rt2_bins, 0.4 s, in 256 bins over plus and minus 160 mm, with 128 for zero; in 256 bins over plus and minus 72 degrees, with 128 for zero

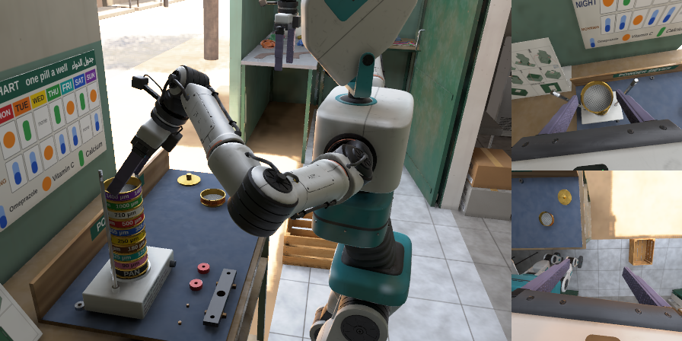R 373 -415 1279, 0 0 -100, 0 -100 0, 128. L 489 373 1171, 57 9 -82, 16 -99 0, 92. Base. Camera -41 1078 1596, 29 -86 -43, -94 -33 3

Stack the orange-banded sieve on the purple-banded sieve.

0 128 128 128 128 128 128 0 97 114 137 128 128 120 72 128 128 128
